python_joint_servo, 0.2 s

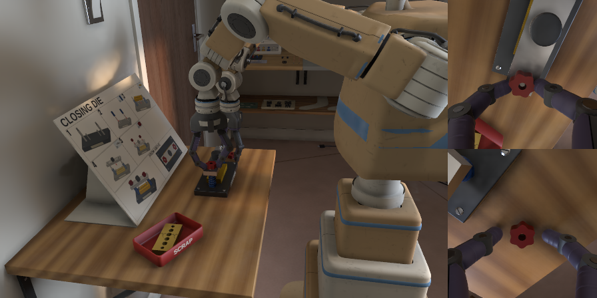R joints 107 8 -128 90 -54 14 -140, 417 -153 797, 0 0 -100, 66 -75 0, 44, tips 0 -30 146, 0 30 146. L joints 118 -11 -132 77 -48 34 -156, 430 54 866, 0 1 -100, -92 -38 0, 22, tips 0 20 145, 0 -19 145. Torso joints 438. Base. Camera 211 862 1301, 20 -88 -43, -98 -20 -4
right.servo_j([1.861, 0.147, -2.232, 1.565, -0.945, 0.249, -2.445])
right.gripper.move(0.044)
right.move_thumb(0.000, -0.030, 0.146)
right.move_index(0.000, 0.030, 0.146)
left.servo_j([2.054, -0.196, -2.310, 1.338, -0.840, 0.597, -2.727])
left.gripper.move(0.022)
left.move_thumb(0.000, 0.020, 0.145)
left.move_index(0.000, -0.019, 0.145)
torso.move(0.438)
base.move(0.000, 0.000, 0.000)

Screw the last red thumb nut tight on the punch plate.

right.servo_j([1.861, 0.146, -2.232, 1.566, -0.945, 0.248, -2.444])
right.gripper.move(0.043)
right.move_index(0.000, 0.030, 0.147)
left.servo_j([2.054, -0.205, -2.314, 1.324, -0.839, 0.608, -2.737])
left.gripper.move(0.006)
left.move_thumb(0.000, -0.010, 0.130)
left.move_index(0.000, 0.022, 0.120)
